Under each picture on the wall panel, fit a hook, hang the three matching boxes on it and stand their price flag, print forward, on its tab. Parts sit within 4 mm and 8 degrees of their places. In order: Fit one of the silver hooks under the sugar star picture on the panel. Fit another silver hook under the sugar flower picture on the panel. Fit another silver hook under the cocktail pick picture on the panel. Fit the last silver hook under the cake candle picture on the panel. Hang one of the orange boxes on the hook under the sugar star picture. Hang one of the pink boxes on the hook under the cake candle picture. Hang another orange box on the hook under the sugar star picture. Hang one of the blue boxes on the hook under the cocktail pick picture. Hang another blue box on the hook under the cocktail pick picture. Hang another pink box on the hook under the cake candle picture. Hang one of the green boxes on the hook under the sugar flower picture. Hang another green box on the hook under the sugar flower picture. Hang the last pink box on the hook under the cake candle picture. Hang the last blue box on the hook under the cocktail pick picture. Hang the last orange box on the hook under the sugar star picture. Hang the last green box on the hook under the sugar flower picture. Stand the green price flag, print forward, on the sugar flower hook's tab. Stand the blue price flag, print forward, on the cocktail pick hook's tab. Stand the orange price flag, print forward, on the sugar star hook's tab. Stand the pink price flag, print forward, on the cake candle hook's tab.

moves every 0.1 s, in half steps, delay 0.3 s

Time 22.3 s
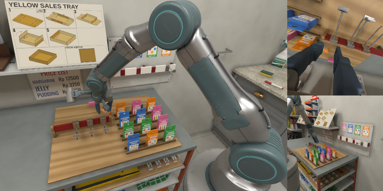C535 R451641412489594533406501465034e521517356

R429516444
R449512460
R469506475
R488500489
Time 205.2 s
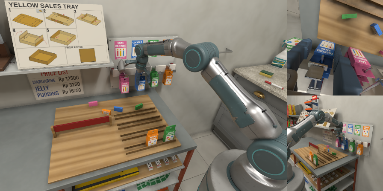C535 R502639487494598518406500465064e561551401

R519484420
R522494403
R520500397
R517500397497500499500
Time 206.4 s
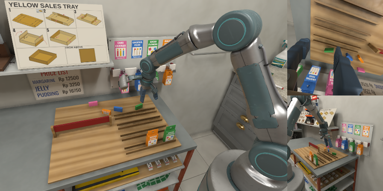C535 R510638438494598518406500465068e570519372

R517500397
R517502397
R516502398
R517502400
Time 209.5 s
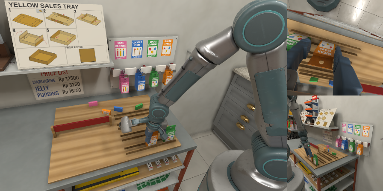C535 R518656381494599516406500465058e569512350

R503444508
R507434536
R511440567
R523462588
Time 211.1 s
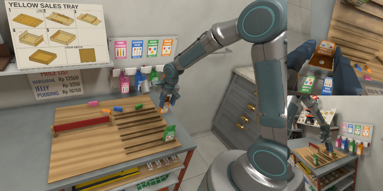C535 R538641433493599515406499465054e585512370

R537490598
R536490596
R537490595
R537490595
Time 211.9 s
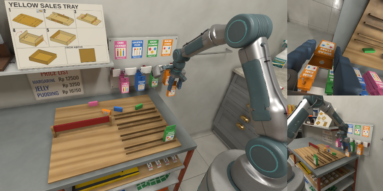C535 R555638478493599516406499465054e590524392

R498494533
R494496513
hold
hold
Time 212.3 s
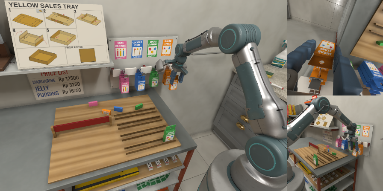C535 R560637494493599516406499465054e591533402

hold
hold
hold
hold
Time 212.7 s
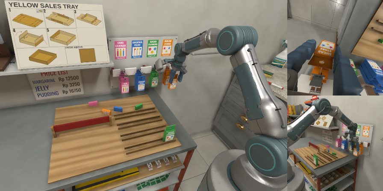C535 R560637497493598516406500465054e591534403

R498496497
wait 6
R493498512
R487500528
R484504537
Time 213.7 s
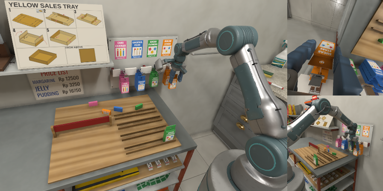C535 R559637497494598517406500465054e591534403

R486502536
R489502527501498502500
R492504517
R496502508
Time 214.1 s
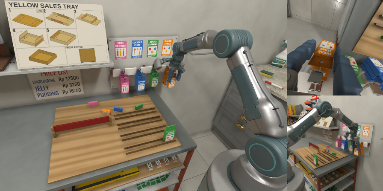C535 R557638503494598516406500465054e589539407

hold
hold
hold
R501496497500500500510
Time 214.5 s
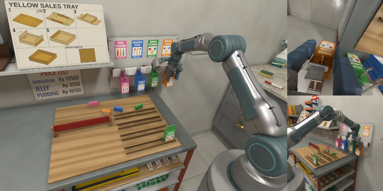C535 R555639507493598516406499465054e588544411

hold
hold
hold
R500496493
R508490468
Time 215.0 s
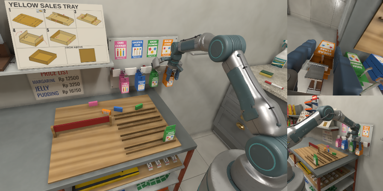C535 R555639507493598516407499465054e588544411

R514484438500500500504
R506484409
R495494392499500498500
R486500386
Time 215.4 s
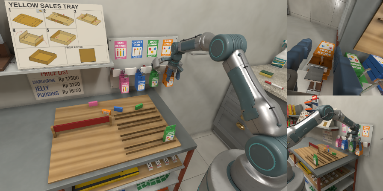C535 R556639506493598516406499465064e589542409

R484502386
R484500386496502498500
R484500386
R484502386496500501500
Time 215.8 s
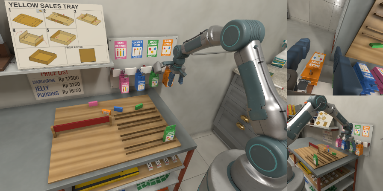C535 R556637487493598516407499465068e590526395

R484502386496500501500
R485500387
R485500387496500498500
R485502387
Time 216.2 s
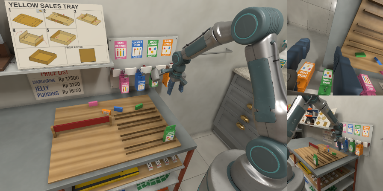C535 R552638459494599515406500465068e589516381

R485502387
R484502386496500501500
R484500386494500499500
R483502389
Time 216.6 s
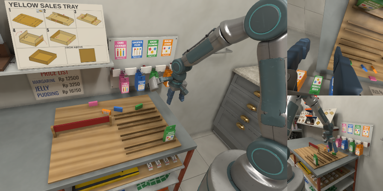C535 R548639435495599514406500465068e590509368

R483502389
R485502392496500501500
R488500402
R491500429
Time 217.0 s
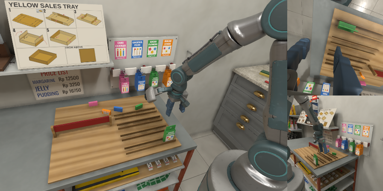C535 R545639414496599512406500466068e591505355

R493498454497500499500
R497498478
hold
hold
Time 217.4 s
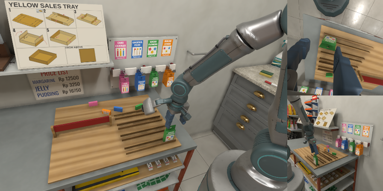C535 R541640391496599511406500466068e593503346

hold
hold
hold
hold
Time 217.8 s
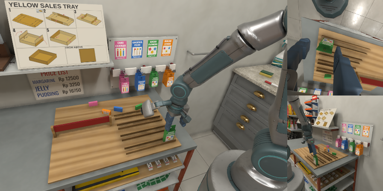C535 R541640388496599510406500466068e593503346

R503498501
hold
R503498501
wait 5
R503520501
R501542502
R501556504498500501500
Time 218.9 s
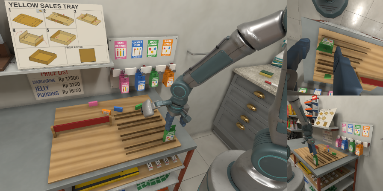C535 R541640388496599510406500466068e593503346

R502556503
R507544503
R508528502500498500500
R506514501
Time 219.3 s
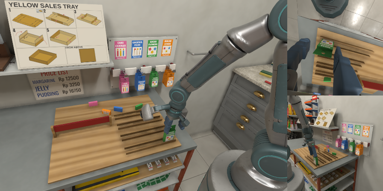C535 R541648389496599510406500466068e587505351

R503506501
R502502499
hold
hold
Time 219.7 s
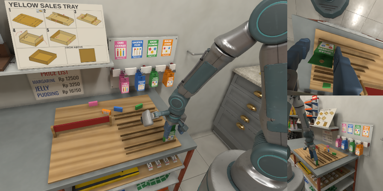C535 R542655390496600509406500465068e581508355

R502498499500500500485
hold
hold
hold
R503492501
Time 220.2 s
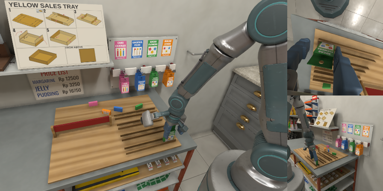C535 R542656390496600509406500465068e581508356

R502468503
R502444513
R499450549
R495470585
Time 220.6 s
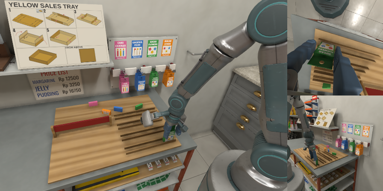C535 R542656390496600509406500465054e581508356

R490484608
R490484610
R493484608503500501500
R493484608
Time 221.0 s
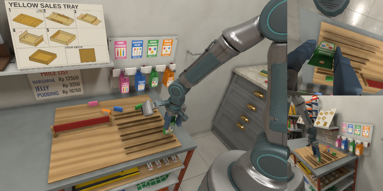C535 R541647397496599509406499465054e586506356

R493486608
R490486608
R490484608
R492484607
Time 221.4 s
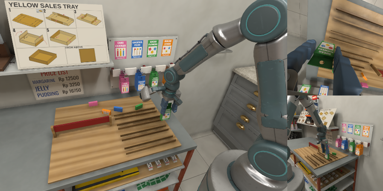C535 R539644424496600509406499465054e584511367

R492484607
R490486608
R490486608503500501500
R492486607
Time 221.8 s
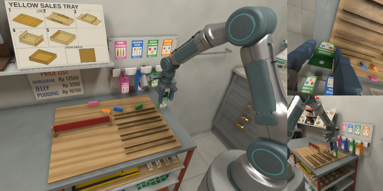C535 R537641448496600509406499465054e581518379

R490484600
R489486592
R489490565503500501500
R491494537
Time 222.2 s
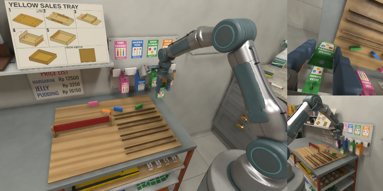C535 R535639471496600509406499465054e579529392

R496494515
hold
R499496498503500501500
hold
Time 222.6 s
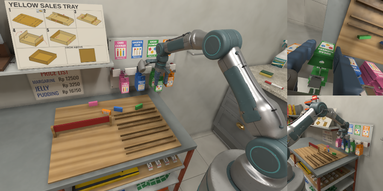C535 R533637487496599509406499465054e577538401

hold
hold
hold
hold
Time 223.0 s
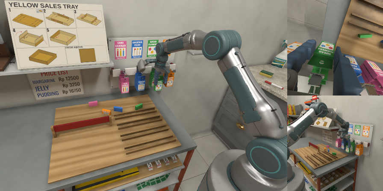C535 R532637487496599510406500465054e577538401

hold
R496500512
R490502528503500501500
R487504535
R487504535
R490504528
R492504517
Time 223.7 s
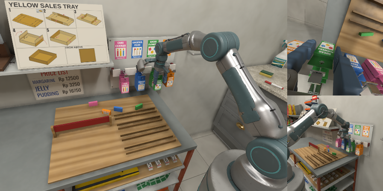C535 R531637489496599511406500465054e576541403

R497500507
hold
hold
hold
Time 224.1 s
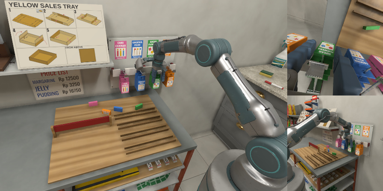C535 R529639497496599511406500465054e574549407

hold
R501498497500498500510
hold
hold
hold
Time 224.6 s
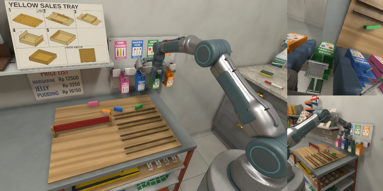C535 R529639497495599511406500465054e574549408

R503496493
R508490473
R514482445500498500470
R515484418500484500500
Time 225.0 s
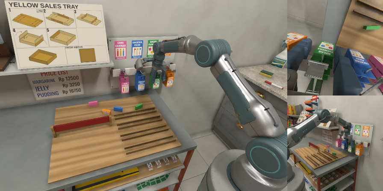C535 R529639497495599511407500464064e574549408

R514492402497466499500
R503502397496450498500
R489510401495440496500
R473520412495432496500
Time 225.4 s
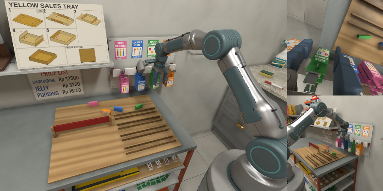C535 R531637484494599511410500456054e576538401

R462528429495430496500
R456534445497428495500
R456536460497428495500
R459536475499428496500
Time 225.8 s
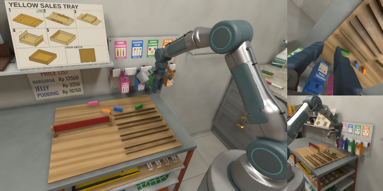C535 R527640464493600505439500421034e577528391

R464536486499428496500
R468534495499428496500
R469534501499428496500
R470534508502430496500
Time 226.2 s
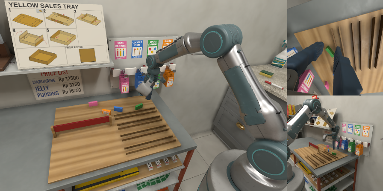C535 R519647457494600501483500402034e570532391

R473534511502432496500
R478528510502442496500
R484518508503458498500
R493508504503478501500
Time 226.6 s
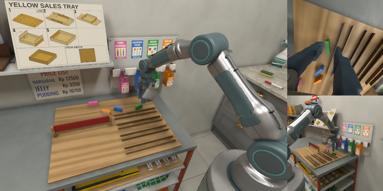C535 R511656458499600499542500409034e563541394

hold
hold
hold
hold
